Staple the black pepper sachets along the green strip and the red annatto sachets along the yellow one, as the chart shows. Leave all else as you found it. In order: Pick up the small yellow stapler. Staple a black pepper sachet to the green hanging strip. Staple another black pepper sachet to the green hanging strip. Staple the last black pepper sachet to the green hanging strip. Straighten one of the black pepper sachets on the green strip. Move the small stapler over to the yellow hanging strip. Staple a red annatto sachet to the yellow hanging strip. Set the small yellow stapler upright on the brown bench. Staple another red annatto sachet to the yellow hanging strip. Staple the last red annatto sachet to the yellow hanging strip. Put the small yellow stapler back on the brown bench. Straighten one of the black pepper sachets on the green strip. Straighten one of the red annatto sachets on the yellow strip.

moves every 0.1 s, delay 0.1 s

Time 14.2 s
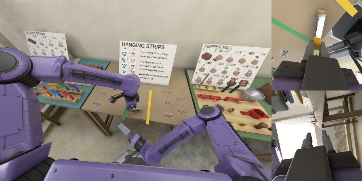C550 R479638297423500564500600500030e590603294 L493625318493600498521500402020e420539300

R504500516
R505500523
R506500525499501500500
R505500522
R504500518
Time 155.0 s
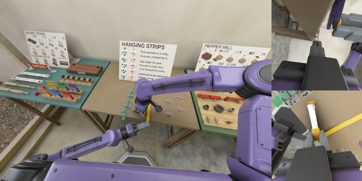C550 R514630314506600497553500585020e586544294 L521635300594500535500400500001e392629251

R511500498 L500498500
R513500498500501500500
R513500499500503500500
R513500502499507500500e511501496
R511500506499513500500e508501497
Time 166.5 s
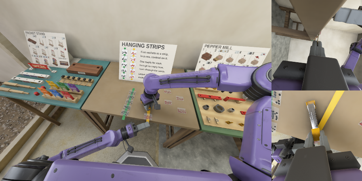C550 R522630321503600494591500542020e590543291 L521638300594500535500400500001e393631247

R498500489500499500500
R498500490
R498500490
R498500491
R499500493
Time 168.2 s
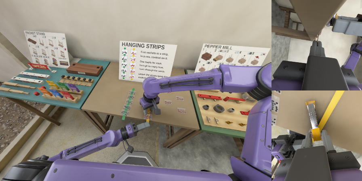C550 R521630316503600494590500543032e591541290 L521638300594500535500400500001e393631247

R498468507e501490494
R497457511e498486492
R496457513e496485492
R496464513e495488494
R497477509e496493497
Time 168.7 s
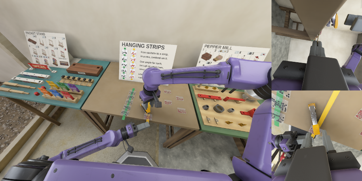C550 R520617320503600494590500543032e591537288 L521638300594500535500400500001e394631246

hold
hold
R500498500500500500468
hold
hold
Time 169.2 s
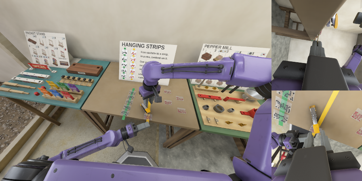C550 R520614321503600494590500543000e590536287 L521638300594500535500400500001e394631246

hold
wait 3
R502510497
R510559478500500499500e508520509
R516597462e510534516
R505548482e503516509
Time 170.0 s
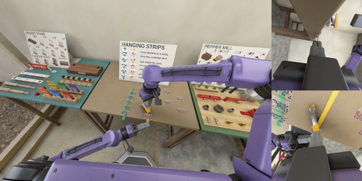C550 R522626317504600494590499543000e591540290 L522638300594500535500400500001e394631247

R489465511e491488496
R488428515
R497440501
R505469488499499501500
R507488488
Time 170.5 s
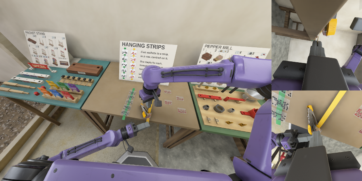C550 R521614316504600494590499543000e592535286 L522637300594500535500400500001e394631247

R505496494
hold
hold
hold
hold
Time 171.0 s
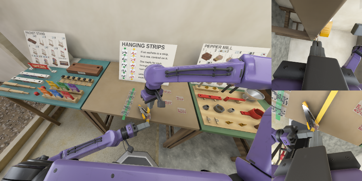C550 R522614315503600493590500544000e593535285 L522638300594500535500400500001e393631247

hold
hold
R496504504501500500540
R492508508501500500540
R487514514502500501531
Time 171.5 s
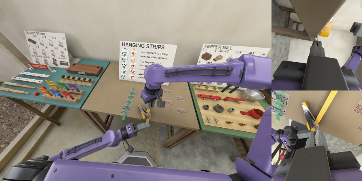C550 R521614316503600494590500544040e592535285 L521638300594500535500400500001e393631247

R483517517502500501500
R481519519503499501500e483513517
R480520520503499501500
R480520520504499502500
R480521520
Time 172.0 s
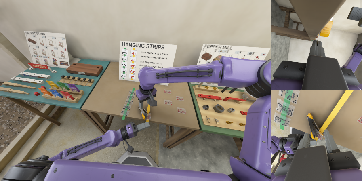C550 R514621323502600497590500544044e585539291 L521638300594500535500400500001e393631247

R482521518503500502500
R485522516503500501500
R489522511
R493522507
R497521504501500501500e497513507
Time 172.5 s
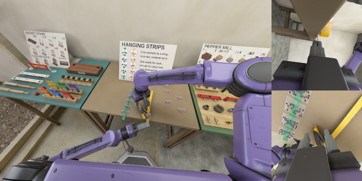C550 R509630328501600500590499544044e579544296 L521638300594500535500400500001e393631247

R499522501
R500521500
R500519500
R500513500
R500507500
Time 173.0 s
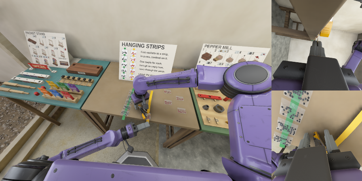C550 R508637329500600500590500544044e578548298 L521638300594500535500400500001e393631247

hold
hold
hold
hold
R500500500500500500494
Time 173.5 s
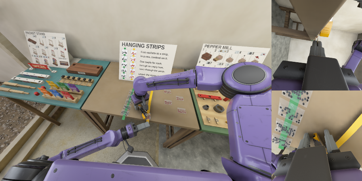C550 R508638329500600500590500544044e578548298 L521638300594500535500400500001e393631247

hold
hold
R500500500500500500494
hold
R500500500500500500494
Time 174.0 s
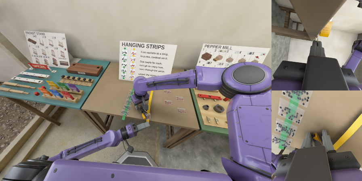C550 R508638329500600500590500544032e578548298 L521638300594500535500400500001e393631247

hold
R500500500500500500494
hold
R500500500500500500494
hold
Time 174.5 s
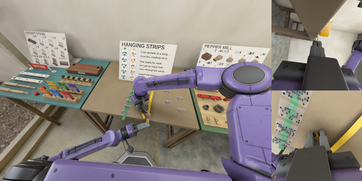C550 R508638329500600500590500544018e578548298 L521638300594500535500400500001e393631247

R500500499500500500494
hold
R500499499500500500494
hold
hold
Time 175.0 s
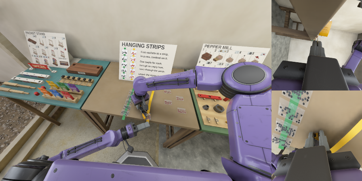C550 R508638328500600500590500545017e578548298 L521638300594500535500400500001e393631247

R500500500
hold
R500499501
R499497501
R498496503
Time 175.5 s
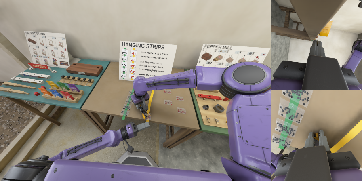C550 R508638329500600500590500544017e578548298 L521638300594500535500400500001e393631247

R496495506
R495495508
R494495510
R493495510
R493494511
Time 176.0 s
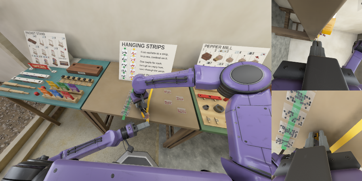C550 R507636331500600500590500544017e576548298 L521637300593500536500400500001e394631246

R493494511
R493495511
R494496509
R496497507
hold
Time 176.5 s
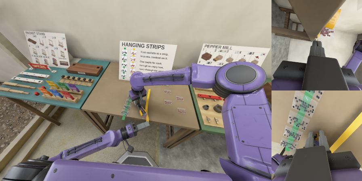C550 R504634334500600500590500544017e574548299 L521638300594500535500400500001e394631246

hold
hold
hold
hold
hold
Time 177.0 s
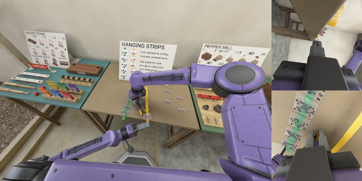C550 R504634335500600500590500544017e574548299 L521638300594500535500400500001e393631247

hold
hold
hold
hold
R498500503e499505502
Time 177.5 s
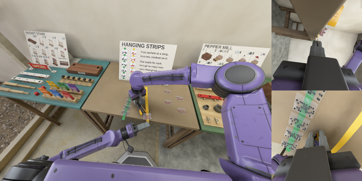C550 R504634335500600500590500545017e574548299 L521638300594500535500400500001e393631247

R495501505
R492502509
R491503510
R491503511
R492502510
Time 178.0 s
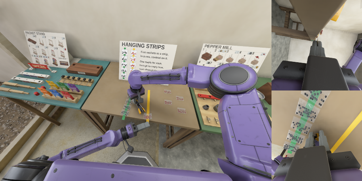C550 R502635338500600500590500544017e571551300 L521637300594500535500400500001e393631247

R494501507
hold
hold
hold
hold
R500492500 L500501500500500500528
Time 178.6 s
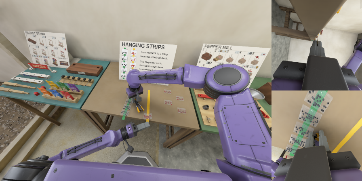C550 R500635339500600500590500544017e569552301 L521638300594500535500400500001e393631247

R501484500
R502474501500501502500
R503469501500503506500e517489494
R503472502499510515500e533495493
R501479502499516524500e548504492 L501500498
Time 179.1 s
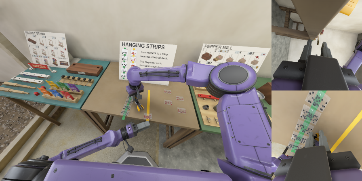C550 R501628340497600500590502543017e573548299 L521638300594500535500400500029e394631246

R501484504498521531500 L500500492
R501488504498523535500 L498499483
R501487505498524537500 L495498473
R502488505498524537500 L493496466500501500532
R503489505499520532500e551524481 L495494470500505503500
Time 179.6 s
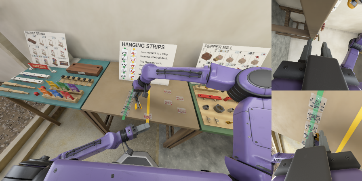C550 R501623341459591504590540518017e595553294 L521637294594500535500400500029e392630240

R503491505499516526500e540523484 L497492481500510506500
R503493504499513521500e531520486 L497492491500514508500
R502495504499511518500e524517488 L496493498499515510500
R502494503499511517500e521515488 L495493501499516511500
R502493503500511516500e520515488 L495492502499516512500
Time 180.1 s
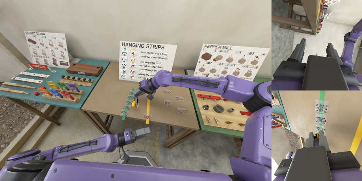C550 R502620343434574514574567500017e607561288 L520635288597507522507400500061e384616262

R503493503499510516500e517514489 L494491504499517512500
R503494504499510516500e518514488 L494490505499517512500
R503494504500510515500e517514488 L494490506499517512500
R504494503500511517500e516515488 L494488506499520514500e509433544
R504492504499513520500e517518486 L492485506499524516500e513428540
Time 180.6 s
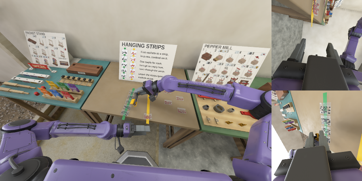C550 R503617344423559524559580490016e613566284 L518631289598522501522402498061e384594282

R506491505499515524500 L489481507499527519500e517426536
R507489507499518528500 L484476509500530524500
R509487507499521532500 L477470512502530531500
R511486508499523535500 L468464516509527539500
R513485508499524536500 L459457521516521547500
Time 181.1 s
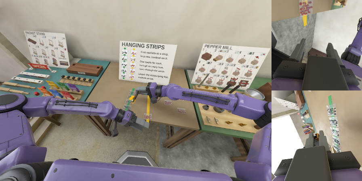C550 R505613346415532541526594479017e620575278 L513623292583547468545412486061e391565293

R513487507499521533500 L452453524523516551500
R511489505499518527500 L447449526527512553500e536402469
R508493504499512518500 L447448529529511553500
R504496502500507511500 L450448534529511553500
L464454540525510544500
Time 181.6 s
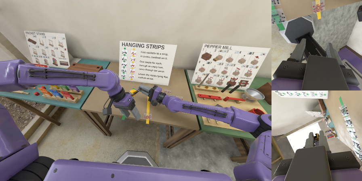C550 R509609349421502561485596477017e622585275 L495606301530592477580462454061e405529284

L482462545517509531500
L501474548510508517500e542485507
L514484550504506508500e538499519
L522492551502506503500e536507525
L526496550501505501500e537510527
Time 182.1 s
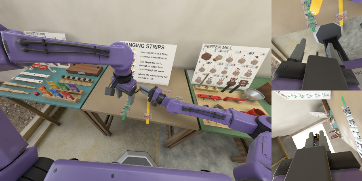C550 R509609349422500562482596477017e622586274 L491594318497600494581499442061e421521284

L525497545501504500500
L521498537501503500500
L514499526
L508499514501502500500
L504499506
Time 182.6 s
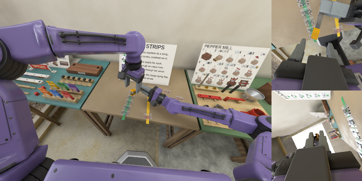C550 R509609349422500562482596477017e622586274 L498593332495600494579500438061e431524291

hold
hold
hold
L499506501500502500500
L498512501500505500472
L497519502500508500500
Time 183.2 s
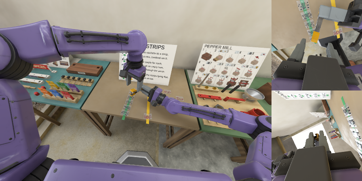C550 R509609349422500562482596477017e622586274 L499593333495600495578500437061e432525292

L496524502500510500500
L497523502500508499500
L497520501e495511508
L499513501e496508506
L499507500500501500500
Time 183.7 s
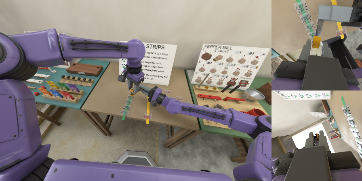C550 R509609349422500562482596477017e622586274 L498601334496600495571500430033e430528295

L500503500
hold
hold
L500500500500500500466
hold
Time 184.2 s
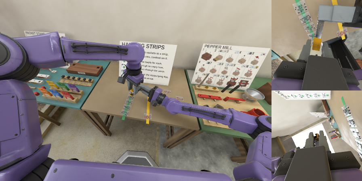C550 R509609349422500562482596477017e622586274 L498602334495600495571500429022e430529295

hold
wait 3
R500499500500500500528
hold
hold
hold
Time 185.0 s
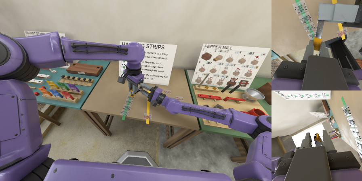C550 R509609349422500562482596477045e622586274 L498602334495600495571500429020e430529295

R503500497
R509500492
R517500486
R525500480
R528500476500497495517
